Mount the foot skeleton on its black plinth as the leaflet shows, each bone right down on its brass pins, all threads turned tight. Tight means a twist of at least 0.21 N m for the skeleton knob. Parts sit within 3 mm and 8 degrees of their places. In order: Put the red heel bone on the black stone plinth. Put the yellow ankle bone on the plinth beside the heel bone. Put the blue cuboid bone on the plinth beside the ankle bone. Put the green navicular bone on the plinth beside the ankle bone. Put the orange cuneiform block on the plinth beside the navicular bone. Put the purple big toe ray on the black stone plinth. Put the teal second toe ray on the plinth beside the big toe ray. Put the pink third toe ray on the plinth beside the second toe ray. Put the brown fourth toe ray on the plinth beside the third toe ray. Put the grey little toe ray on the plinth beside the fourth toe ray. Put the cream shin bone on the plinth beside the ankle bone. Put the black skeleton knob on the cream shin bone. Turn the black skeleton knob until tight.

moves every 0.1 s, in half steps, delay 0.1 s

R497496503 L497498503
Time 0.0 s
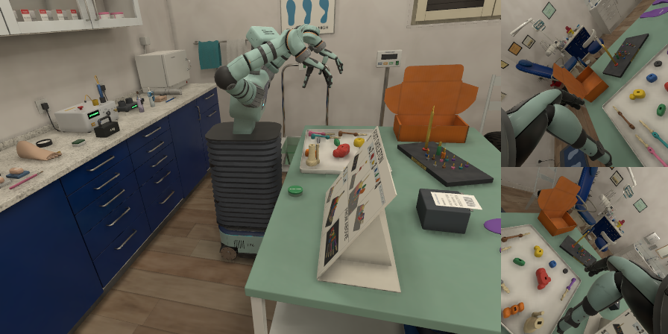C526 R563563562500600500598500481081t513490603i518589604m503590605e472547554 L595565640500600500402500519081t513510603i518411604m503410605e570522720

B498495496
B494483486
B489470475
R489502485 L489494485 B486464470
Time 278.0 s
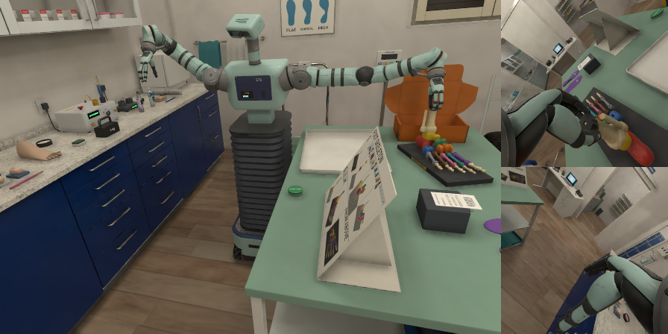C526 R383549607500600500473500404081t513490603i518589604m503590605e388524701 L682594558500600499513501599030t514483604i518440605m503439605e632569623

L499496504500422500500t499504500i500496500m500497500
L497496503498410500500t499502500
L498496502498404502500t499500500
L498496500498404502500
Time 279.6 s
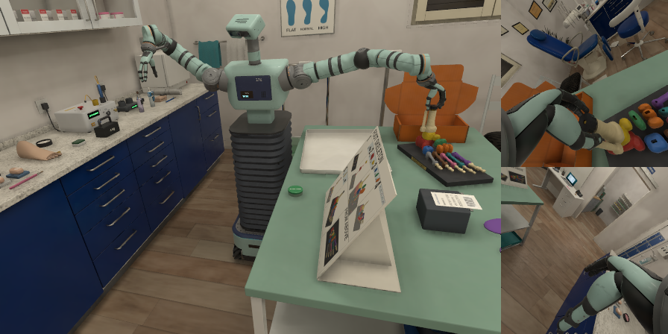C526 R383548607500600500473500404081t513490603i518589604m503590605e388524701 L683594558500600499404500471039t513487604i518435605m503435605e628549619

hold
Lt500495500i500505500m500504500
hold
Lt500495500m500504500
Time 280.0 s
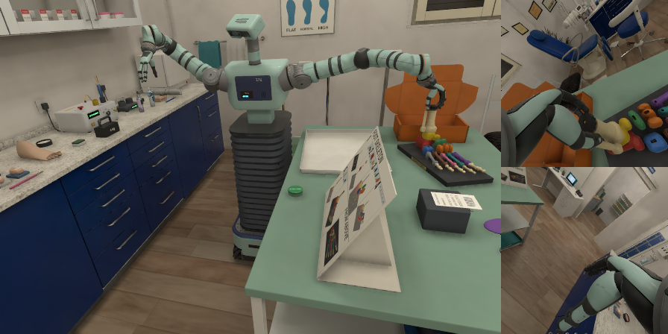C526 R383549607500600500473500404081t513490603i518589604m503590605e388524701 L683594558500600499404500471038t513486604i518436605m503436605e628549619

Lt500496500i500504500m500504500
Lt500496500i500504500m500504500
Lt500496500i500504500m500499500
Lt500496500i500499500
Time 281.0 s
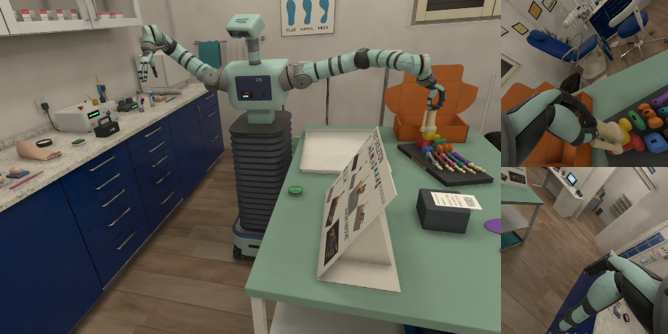C526 R383548607500600500473500404081t513490603i518589604m503590605e388524701 L683594558500600499404500471022t513477604i517443605m504441605e628549619

hold
hold
hold
hold
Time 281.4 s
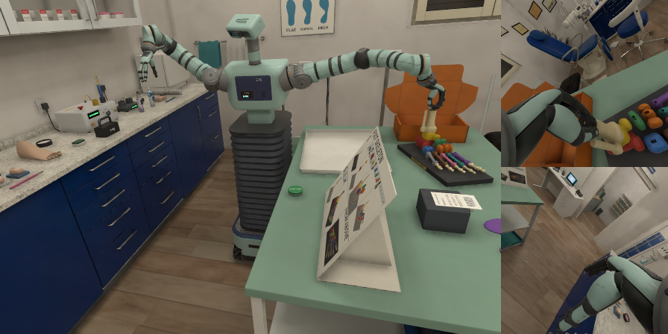C526 R383548607500600500473500404081t513490603i518589604m503590605e388524701 L683594558500600499404500471022t514477604i516443605m502442605e628549619

hold
L497496503500508500500
L497498503500524500500t502467485i501524491
L497496503500536500500
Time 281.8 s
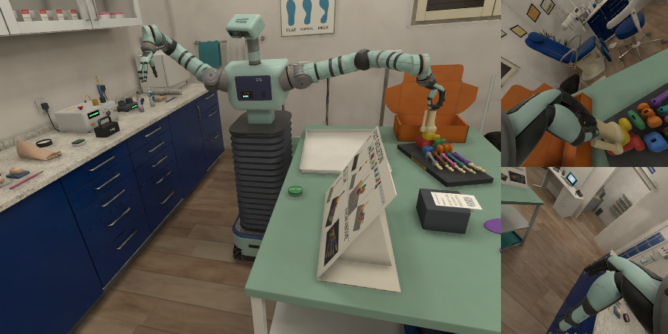C526 R383549607500600500473500404081t513490603i518589604m503590605e388524701 L683594558500600500402500479022t514477604i516443605m502442605e630553622

L497496505498538500500
L497496503498538500500
L497496503500538500500
L497496503500540500500
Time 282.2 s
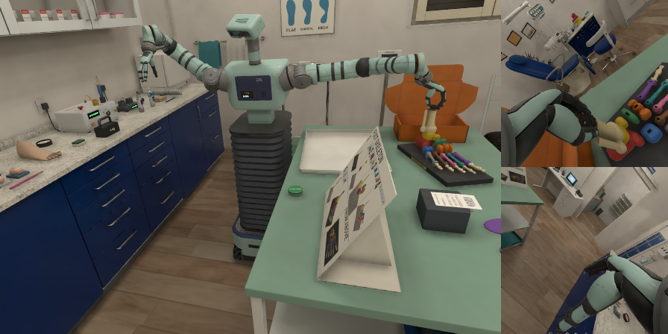C526 R383548607500600500473500404081t513490603i518589604m503590605e388524701 L683594558500600499400500505022t514477604i518443605m503442605e633560629

L497496503500538500500
L499496504500538500500
L499496504500538500500
L499496504500538500500
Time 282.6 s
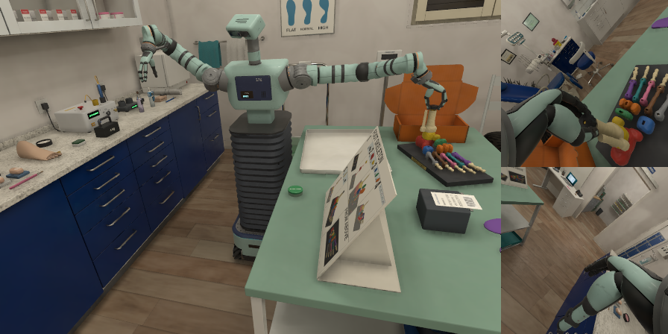C526 R383549607500600500473500404081t513490603i518589604m503590605e388524701 L683594558500600500406500534022t514477604i518444605m503442605e635566634

L500496502500538500500
L500496502498538500500t501467484i499522491
L499496504498538500500
L500498502500538500500
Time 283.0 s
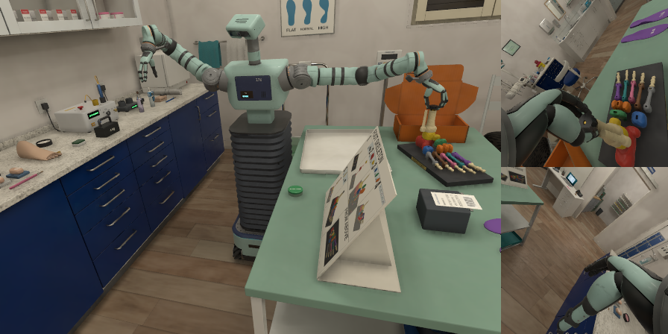C526 R383549607500600500473500404081t513490603i518589604m503590605e388524701 L682594558500600499420501560021t513477604i521445605m503442605e635571637

L502496502500538500500i495517493m501513494
L502496502500538500500
L502496502500538500500
L503498505500538500500
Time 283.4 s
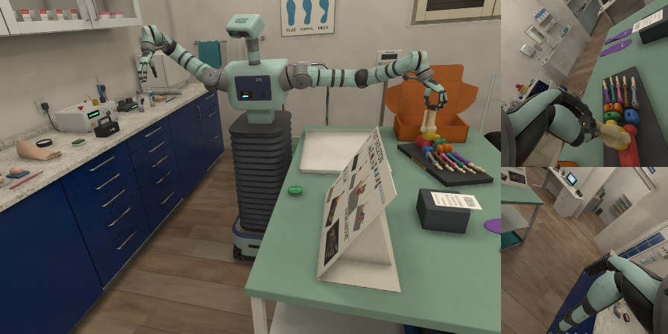C526 R382549607500600500473500404081t513490603i518589604m503590605e388524701 L682594558501600499441501580020t512477604i519447604m502442605e635575638

L503498505500540500500
L503496503500538500500
L503496503500538500500
L503498503500538500500
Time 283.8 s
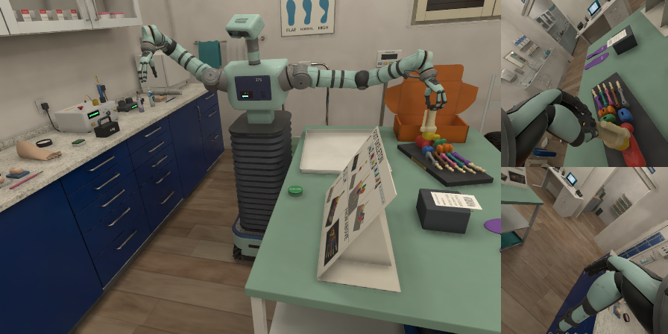C526 R382549607500600500473500404081t513490603i518589604m503590605e388524701 L682594558501600499470501595020t513477604i519446604m502442605e635576635

L504498501502538500500
L504496501502538500500
L504496501500540500500
L504496501500530500500
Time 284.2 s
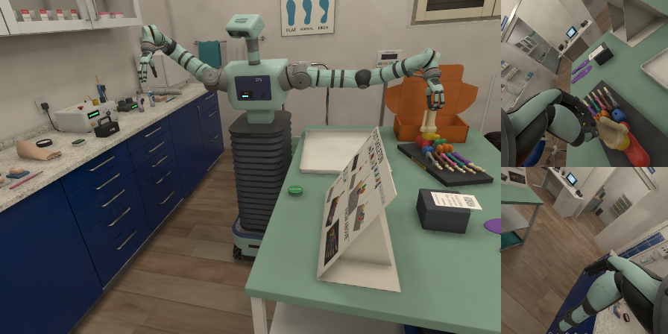C526 R382549607500600500473500404081t513490603i518589604m503590605e388524701 L682594559500600499496501600020t513477604i519446604m502442605e634574630

L504496501500514500500
hold
hold
L502498500
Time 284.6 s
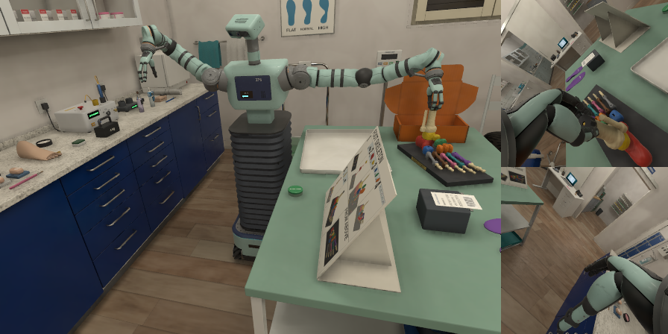C526 R382549607500600500473500404081t513490603i518589604m503590605e388524701 L682594559501600499506501600020t514477604i519446604m502442604e633572626

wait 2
L502498500
Lt500471488i498516494m502511496
L504498499t499487497i499507498m501505499
Lt500501500i501500500m500499500
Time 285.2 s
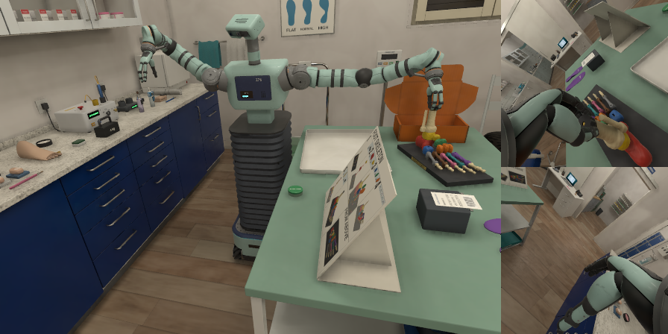C526 R382549607500600500473500404081t513490603i518589604m503590605e388524701 L682594559501600499506501600020t514477604i518446605m502442605e633572627

L504498499i500499500
Lt500500499i500498500m500498500
Lt499500499i500498500m500497500
Lt499503500i500496500m500495500
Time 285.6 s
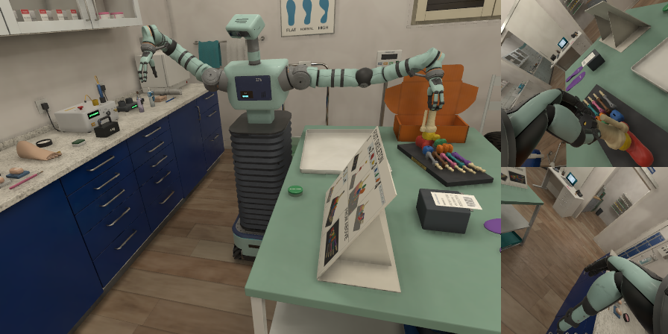C526 R383549607500600500473500404081t513490603i518589604m503590605e388524701 L682594558501600499506501600027t515481604i519443605m502440605e633571626

Lt498508500i499490500m500492500
Lt497508500m501495500
L500494502t498505500i499495500m501499500
Lt499500500
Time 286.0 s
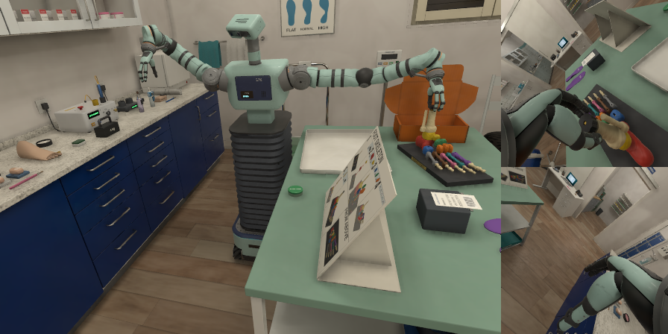C526 R383549607500600500473500404081t513490603i518589604m503590605e388524701 L683594558500600499506501600041t513488604i518435605m503434605e633571626

Lm501501500
L500496502
hold
L502496502500498500500
L502496502500478500500
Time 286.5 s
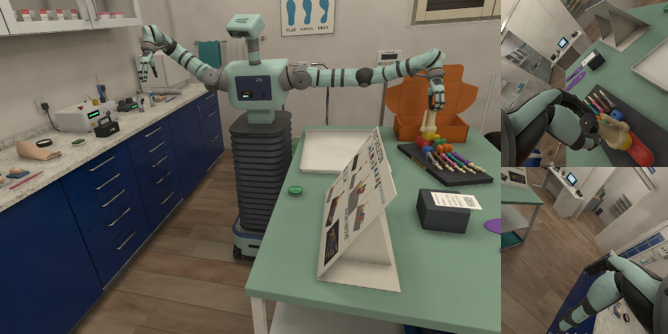C526 R383549607500600500473500404081t513490603i518589604m503590605e388524701 L683594558500600499506501600040t513487604i518434605m504435605e633571625

L500496500500454500500
L500496502500432500500
L497496503498418500500
L498496502498414502500
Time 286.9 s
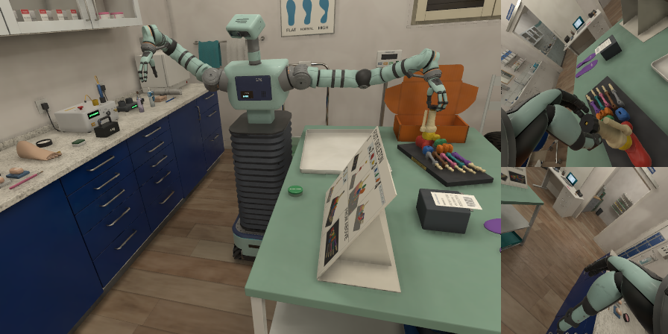C526 R383548607500600500473500404081t513490603i518589604m503590605e388524701 L683594558500600500474500596040t513487604i518434605m504435605e635574633

L500496502498412502500
L500496500498412500500
L498496500500412500500
L500496500500412502500
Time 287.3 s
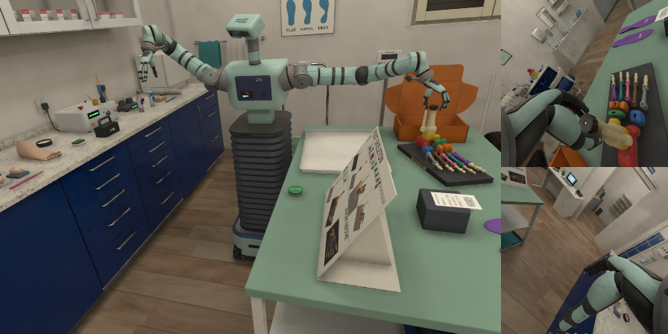C526 R383549607500600500473500404081t513490603i518589604m503590605e388524701 L683594558500600500415501552040t512487604i518434605m504435605e635568636

L500496500498412502500
L500496502498420500500
L500494502500432500500
L502492502500458500500
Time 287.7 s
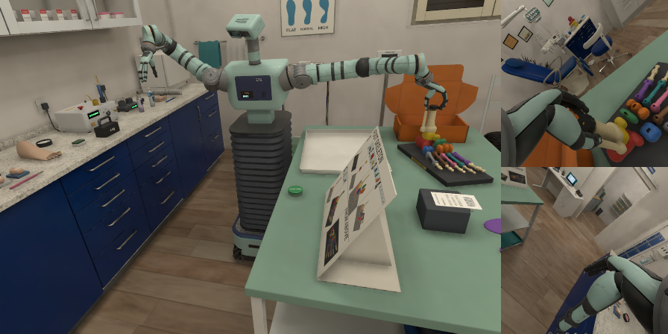C526 R383549607500600500473500404081t513490603i518589604m503590605e388524701 L683595558500600499400500498040t512487604i518434605m504435605e633558627

hold
L499496504498498500500
hold
hold
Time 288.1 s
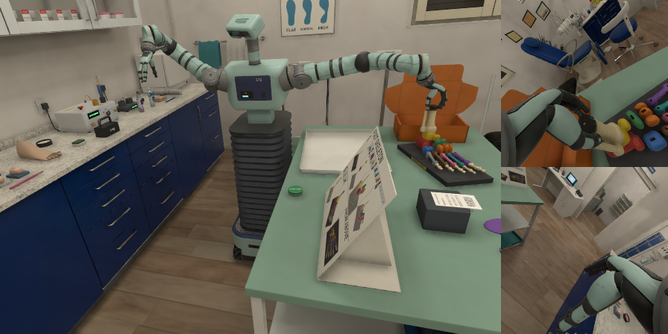C526 R383549607500600500473500404081t513490603i518589604m503590605e388524701 L683594557500600499402500480040t512487604i518434605m504435605e630553622

Lt501499500i500501500m500501500
L497496503t501495500i500505500m500504500
hold
Lt500496500i500504500m500504500
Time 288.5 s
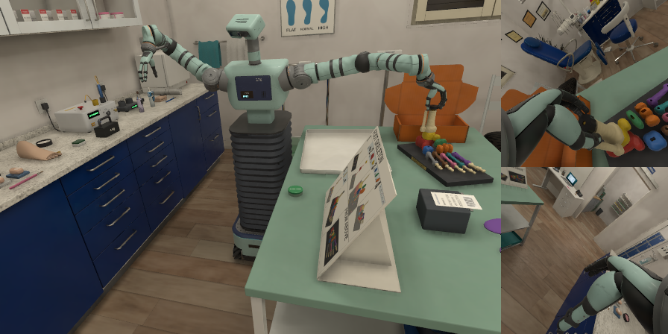C526 R383549607500600500473500404081t513490603i518589604m503590605e388524701 L683594558500600499402500480037t513486604i518436605m504436605e630553623

Lt500496500i500504500m500504500
Li500504500m500504500
Lt500497500i500504500m500504500
Lt500501500i500504500m500499500
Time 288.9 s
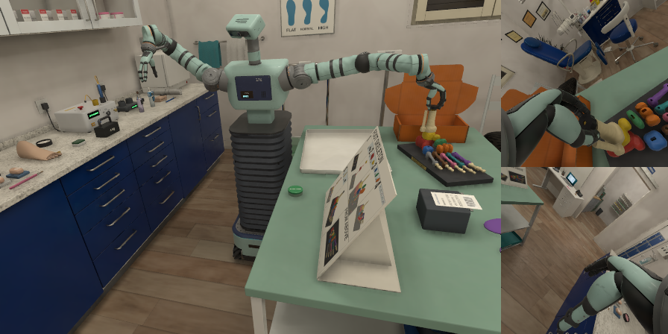C526 R383548607500600500473500404081t513490603i518589604m503590605e388524701 L683594558500600499402500480027t513481604i518442605m504441605e631553623

Lt500495499i500502500m500501500
L498496502500502500500t501480495i499511497m500506498
L498498502500516500500t502473491i499515495m500509497
L497498503500532500500t502479494i499513496m500508498
L499496504500538500500t502477492i500515495m500509497
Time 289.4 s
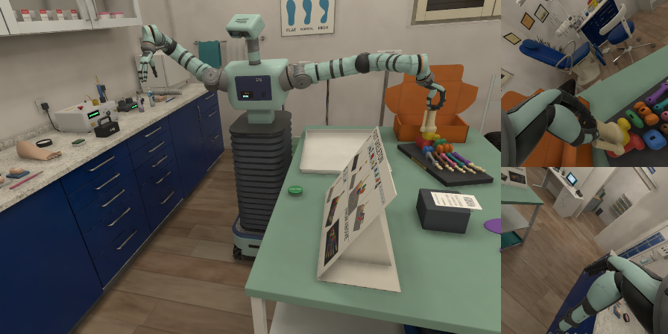C526 R383549607500600500473500404081t513490603i518589604m503590605e388524701 L683594558500600499401500485023t513478604i517443605m504441605e631555624

L499496504500538500500t502474490i500518493m500510496
L499496504500538498500t502470487i500520492m501511496
L500496502500538498500t502467485i499521491m501512496
L500496502500538500500t501470487i498518493m501510496
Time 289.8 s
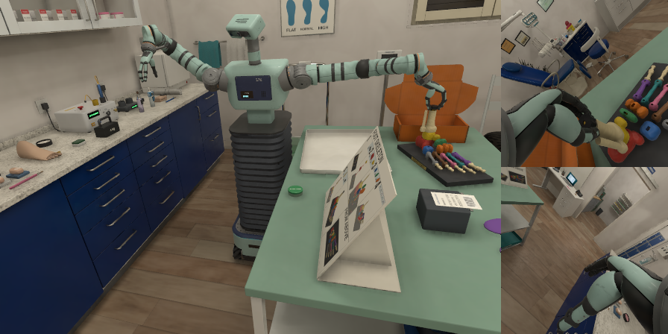C526 R383548607500600500473500404081t513490603i518589604m503590605e388524701 L683594558500600499401500514022t514478604i519445605m503442605e634563631

L499496504500538500500t502467485i498520492m500511496
L499496504500540500500
L501496504500540500500t502468485
L502496502498538500500
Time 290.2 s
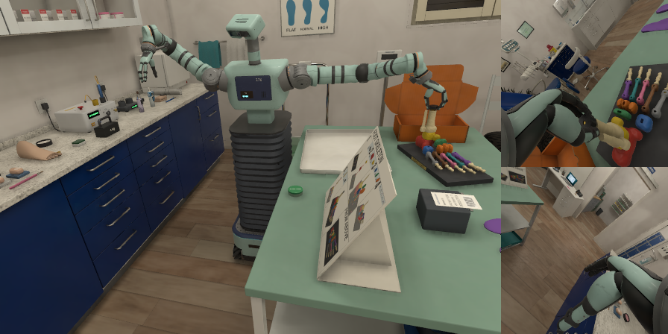C526 R383549607500600500473500404081t513490603i518589604m503590605e388524701 L683594558500600500411500546021t514478604i521446605m503442605e635570636

L502498502500538500500
L502498502500538500500
L502496502500538500500m501512495
L503496503500538500500
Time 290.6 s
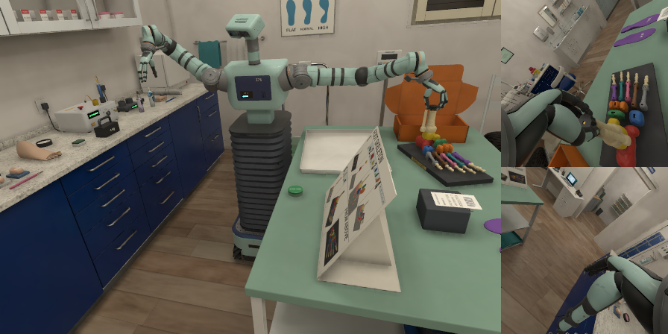C526 R382549607500600500473500404081t513490603i518589604m503590605e388524701 L682594558500600499425501567020t515477604i521447604m503442605e635573638

L503498503500538500500
L502496502500540500500
L502496502500540500500
L502496502500538500500t498469485i496518492
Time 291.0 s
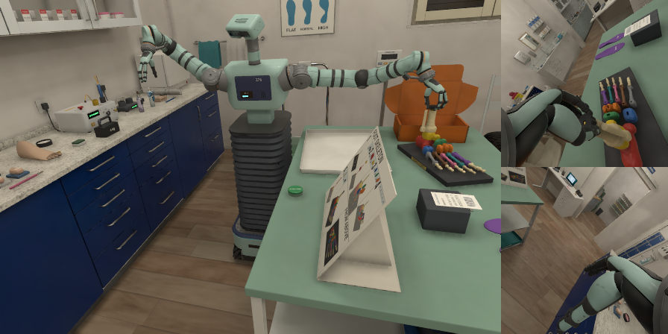C526 R382549607500600500473500404081t513490603i518589604m503590605e388524701 L682594558501600500448501585019t517477604i521447604m502443605e635575637

L502496502500538500500
L502496502500540500500
L503496503500540500500
L504496501500538500500t496469486
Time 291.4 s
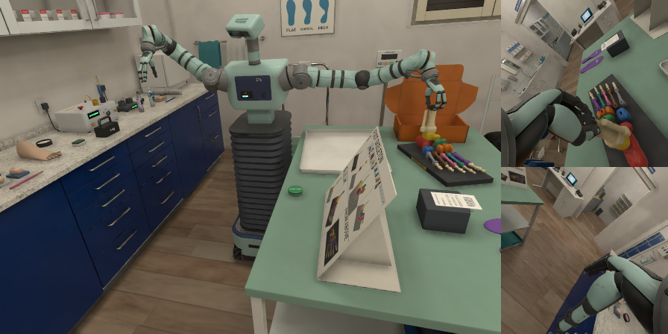C526 R382549607500600500473500404081t513490603i518589604m503590605e388524701 L682594558501600499475501597019t517477604i520446604m502443604e635576633

L502496500500538500500
L502496502500538500500
L504496501500536500500
L504496501500524500500t494469485m502511496
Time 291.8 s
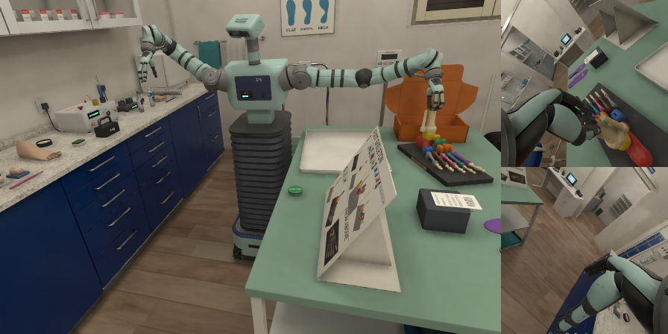C526 R382549607500600500473500404081t513490603i518589604m503590605e388524701 L682594559500600499504501600019t518477604i519446604m502444604e633572626

hold
hold
Lt492469485
L502498502
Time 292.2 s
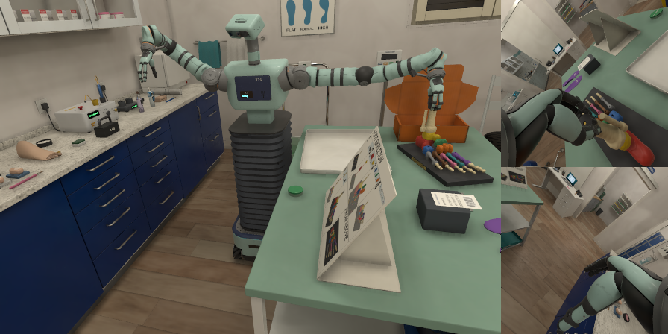C526 R382549607500600500473500404081t513490603i518589604m503590605e388524701 L682594559500600499514501599019t519477604i519446604m503444605e632569622

hold
L504498501
hold
Lt492473489i498516494m501510496
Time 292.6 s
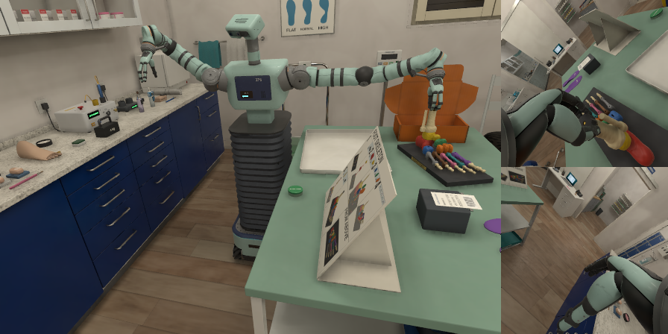C526 R382549607500600500473500404081t513490603i518589604m503590605e388524701 L682594559500600499514501599020t517477604i519446604m503444605e632569623

Lt496488497i499507498m501504499
Lt500501500i500499500m500499500
Li500499500
Lt499501500i500498500m500498500
Lt498501500i500498500m500497500
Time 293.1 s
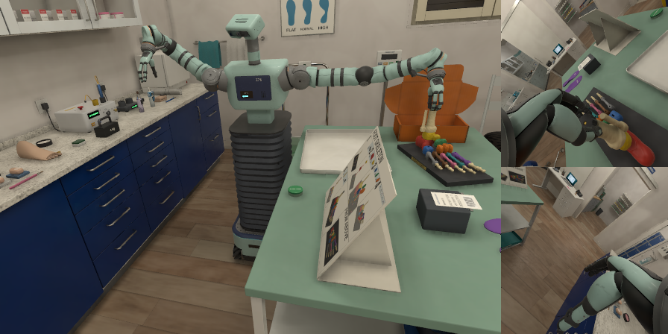C526 R383549607500600500473500404081t513490603i518589604m503590605e388524701 L683594558500600499514501599024t519480604i520444605m503442605e632569622

Lt498504500i500496500m500495500
Lt496508499i499490500m500493500
Lt494509499i498491500
Lt496504500i498495500
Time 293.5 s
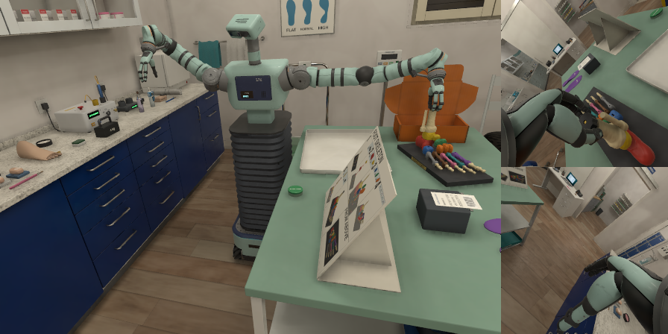C526 R383549607500600500473500404081t513490603i518589604m503590605e388524701 L683595558500600499514501599036t516485604i519437605m503436605e632569622

hold
Lt499498501
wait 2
L498496502500498500500
L498496502500476500500
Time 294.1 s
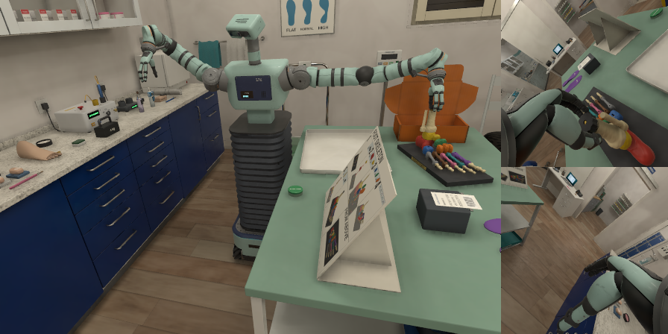C526 R383549607500600500473500404081t513490603i518589604m503590605e388524701 L683594558500600499514501599040t513487605i518434605m503434605e632569622

L500494502500448500500
L499494504500426500500
L499496504500412502500
L498496502498406502500
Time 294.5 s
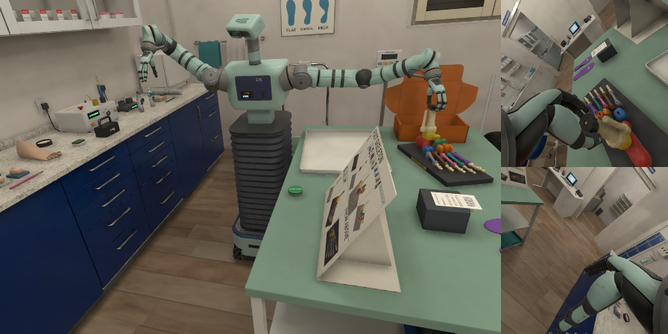C526 R383548607500600500473500404081t513490603i518589604m503590605e388524701 L683594558501600500470500596040t513487605i518434605m503434605e635574635

L498496500498404500500
L500496500498402502500
L500496500498404502500
L500496500500404500500
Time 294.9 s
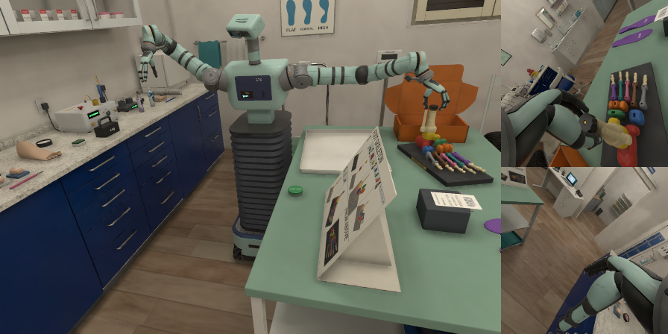C526 R383549607500600500473500404081t513490603i518589604m503590605e388524701 L683594558500600500419500559040t513487605i518434605m503434605e636569638

L500496500500404500500
L500496500498412500500
L500496502500426500500
L502494502500454500500t501501500
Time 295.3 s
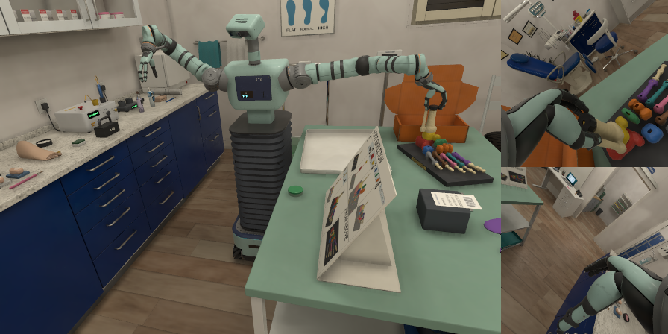C526 R383549607500600500473500404081t513490603i518589604m503590605e388524701 L683595558500600500400500492040t512486605i518434605m503434605e632556626

L503488503498482500500
hold
L499496506
hold
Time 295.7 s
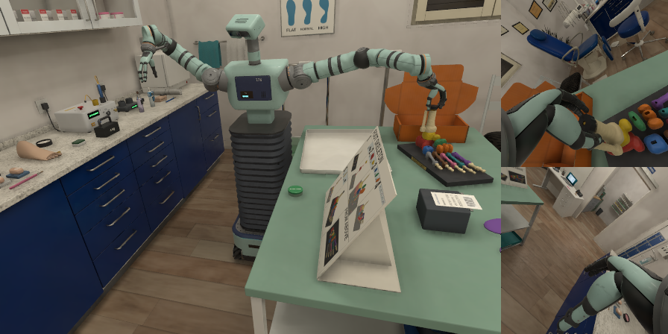C526 R383548607500600500473500404081t513490603i518589604m503590605e388524701 L683594558500600499404500471040t512487605i518434605m503434605e628548619

hold
hold
hold
hold
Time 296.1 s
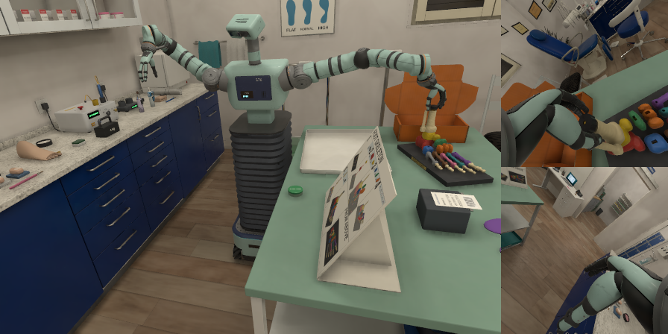C526 R383548607500600500473500404081t513490603i518589604m503590605e388524701 L683594558500600499404500471040t512487605i518434605m503434605e628548619

L500496502
hold
L498496502
hold
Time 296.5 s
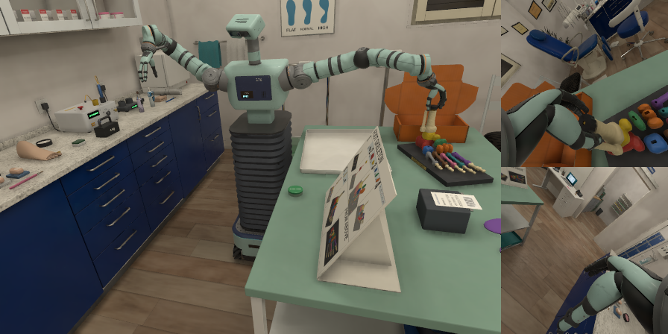C526 R383548607500600500473500404081t513490603i518589604m503590605e388524701 L683594558500600499404500471040t512487605i518434605m503434605e627548619

hold
L499496504t500495500i500504500m500504500
L499496506m500505500
Lt500495500i500504500
Lt500495500i500504500m500505500
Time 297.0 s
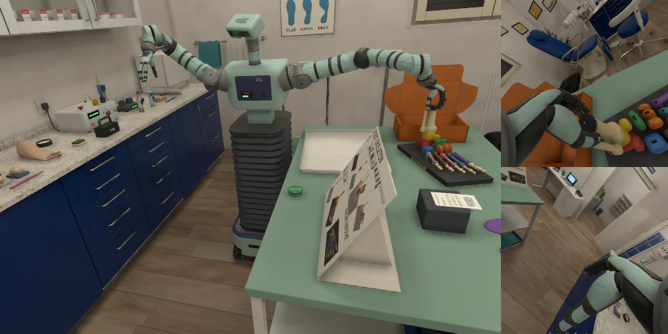C526 R383549607500600500473500404081t513490603i518589604m503590605e388524701 L683594558500600499404500471035t513484605i518437605m503437605e628548619

Lt500496500m500505500
Lt500496500i500504500m500505500
Lt500501500m500499500
Lt500501500i500503501
Lt501491498i500503500m501504499
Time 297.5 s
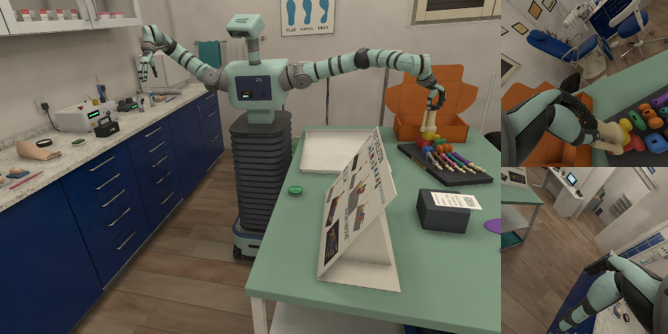C526 R383548607500600500473500404081t513490603i518589604m503590605e388524701 L683594558500600499404500471028t513481605i518442605m503440605e628549619

L498498502500502500500t502478494i499511497m501509498
L498498502500516500500t502476492i499513495m501509497
L497498503500532500500t502476492i499514495m500510497
L499498504500538500500t502474490i500517494m500511496
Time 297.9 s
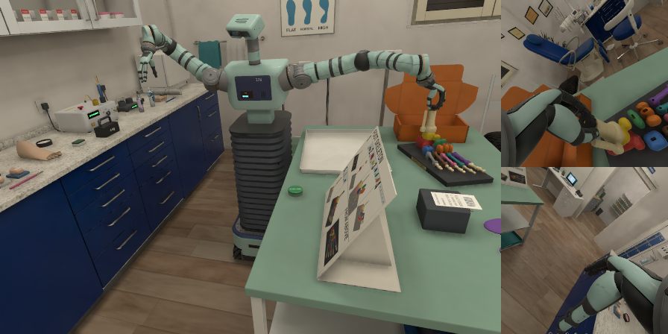C526 R383549607500600500473500404081t513490603i518589604m503590605e388524701 L683594558500600500402500479023t514478604i517442605m503441605e629551621

L500496502498538500500t501471488i500519493m501513495
L500496502498538500500t500468485i500521492
L500496502500540500500t500467484i499521492m501512495
L498496502500540498500t499467484
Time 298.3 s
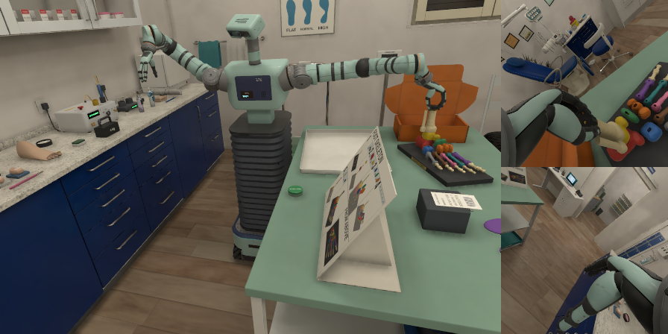C526 R383549607500600500473500404081t513490603i518589604m503590605e388524701 L683594558500600499400500508021t517477604i519444605m503443605e634561629

L500496502500538498500t498468485m501513495
L501496504500540500500
L501496506500540502500
L501496504500540500500
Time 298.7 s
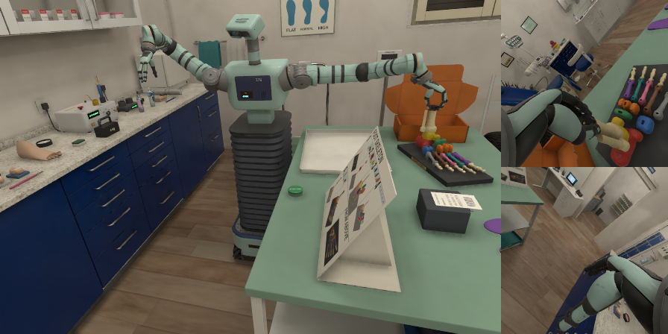C526 R383549607500600500473500404081t513490603i518589604m503590605e388524701 L683594558500600500407500537019t519475604i519446604m502443605e635567634

L499496504500540500500t494469485i498518493
L499496504498538500500
L499496504498538500500
L499496504500530500500t492469485
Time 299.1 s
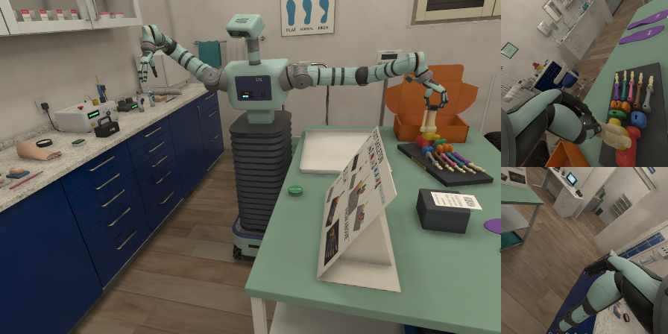C526 R383549607500600500473500404081t513490603i518589604m503590605e388524701 L683594558501600499422501562018t520475604i520446604m502444605e636572637

L501496504500520500500
L503496507500514500500t491470485i498515494m501513494
L505496507500512500500
L505496507500512500500
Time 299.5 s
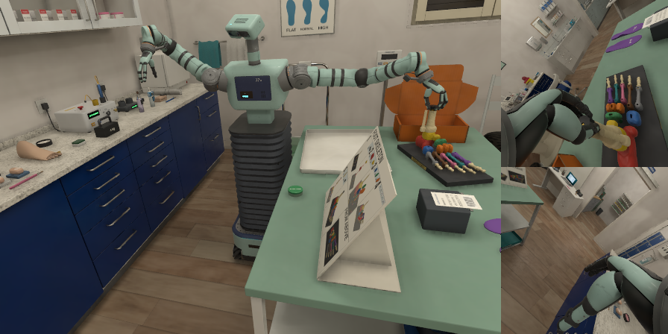C526 R382549607500600500473500404081t513490603i518589604m503590605e388524701 L682594557501600499432501573015t518474603i520449604m503443605e635574638

L505496507500516500500t491471485i497512495m502514494
L506496508502524500500
L506496510502532500500
L506496510500528500500
